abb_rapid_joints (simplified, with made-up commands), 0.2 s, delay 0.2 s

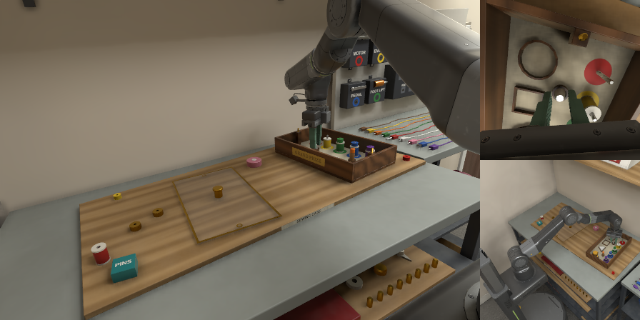R joints 15 74 34 0 72 -40, 746 -257 50, 0 0 -100, 42 -91 0, 25. Torso joints 522. Base. Camera 27 353 381, 85 -37 -38, -44 -90 -9
MoveAbsJ [15.4,73.6,34.0,0.0,72.4,-40.2], v10, fine, tool0;
g_MoveTo 24.8;
Set_torso [521.8];
Set_base [0.0,0.0,0.0];

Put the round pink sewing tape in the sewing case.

MoveAbsJ [14.0,69.9,34.1,0.1,76.0,-39.8], v150, fine, tool0;
g_MoveTo 36.8;
